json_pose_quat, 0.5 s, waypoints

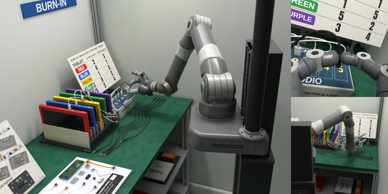R 567 -514 158, 93 -34 -12, -30 -91 28, 0, tips 0 -13 158, 30 95 176, 0 10 160, -30 96 176. Base. Camera 108 1139 854, 19 -89 -41, -98 -19 -6
{"arm": {"position": [0.567, -0.514, 0.158], "rotation": [0.207, 0.748, -0.026, 0.630], "gripper": 0.000, "thumb": [0.000, -0.013, 0.158], "index": [0.030, 0.095, 0.176], "middle": [0.000, 0.010, 0.160], "ring": [-0.030, 0.096, 0.176]}, "base": [0.000, 0.000, 0.000]}

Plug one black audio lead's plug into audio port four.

{"arm": {"position": [0.592, -0.517, 0.118], "rotation": [0.167, 0.679, -0.148, 0.699], "thumb": [0.000, 0.003, 0.147], "middle": [0.000, -0.016, 0.141], "ring": [-0.030, 0.095, 0.176]}}
